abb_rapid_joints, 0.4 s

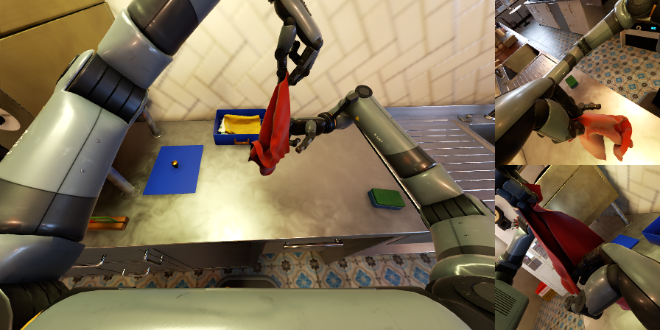R joints 35 52 -22 92 144 -91 12, 452 -120 1143, -87 47 -14, 47 88 -3, 30, tips 17 24 124, 26 70 125, 6 70 124, -13 40 67. L joints 95 25 -40 75 110 -104 -23, 494 -84 1298, -9 21 -97, 28 94 18, 0, tips 13 -39 124, 24 -49 124, 6 -49 125, -14 -43 56. Torso joints 717. Base. Head 0 52. Camera 127 0 1466, 62 0 -78, 0 -100 0
T_ROB_R: MoveAbsJ [35.2,52.3,-21.6,92.1,144.2,-90.6,12.2], vmax, fine, tool0;
T_ROB_R: g_MoveTo 30.0;
T_ROB_R: Set_thumb [17.0,23.7,123.6];
T_ROB_R: Set_index [25.6,69.8,125.0];
T_ROB_R: Set_middle [5.6,70.4,124.4];
T_ROB_R: Set_ring [-13.1,40.4,66.9];
T_ROB_L: MoveAbsJ [95.0,24.9,-40.3,75.3,110.2,-104.0,-23.4], vmax, fine, tool0;
T_ROB_L: g_MoveTo 0.0;
T_ROB_L: Set_thumb [12.8,-39.1,123.6];
T_ROB_L: Set_index [23.7,-49.4,124.4];
T_ROB_L: Set_middle [5.6,-49.2,125.1];
T_ROB_L: Set_ring [-13.5,-42.7,56.4];
Set_torso [717.3];
Set_base [0.0,0.0,0.0];
Set_head [-0.1,51.5];

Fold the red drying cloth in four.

T_ROB_R: MoveAbsJ [22.4,61.0,-15.5,107.0,144.2,-71.3,14.8], vmax, fine, tool0;
T_ROB_R: g_MoveTo 30.4;
T_ROB_R: Set_thumb [17.1,23.5,123.7];
T_ROB_R: Set_index [25.6,69.8,125.3];
T_ROB_R: Set_middle [5.6,70.4,125.0];
T_ROB_R: Set_ring [-13.3,40.2,66.4];
T_ROB_L: MoveAbsJ [95.0,24.9,-40.3,75.4,110.2,-104.0,-23.4], vmax, fine, tool0;
T_ROB_L: Set_thumb [21.4,-71.1,107.8];
T_ROB_L: Set_index [22.8,-33.9,117.0];
T_ROB_L: Set_middle [5.6,-32.7,114.9];
T_ROB_L: Set_ring [-13.3,-41.9,57.1];
Set_base [-0.1,0.0,0.0];
